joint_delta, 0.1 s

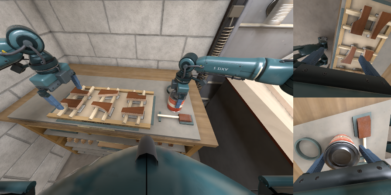R joints 94 38 -101 97 -88 81 -26, 482 -165 92, 1 1 -100, -99 12 -1, 102. L joints 87 69 -73 113 -85 104 128, 400 320 194, 0 0 -100, 99 -12 0, 110. Torso joints 354. Base. Head 0 46. Camera 110 0 483, 69 0 -72, 0 -100 0

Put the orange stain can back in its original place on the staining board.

R498500499500498498500460 B500500500 E501500
